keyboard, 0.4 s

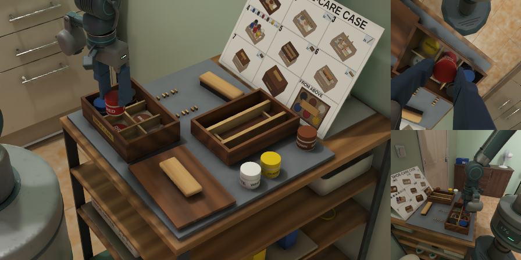R -202 912 1232, 0 100 0, -82 0 57, 44. Base. Camera 1035, 0 64 77, 100 0 0

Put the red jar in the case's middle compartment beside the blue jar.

> a1 f16 x9
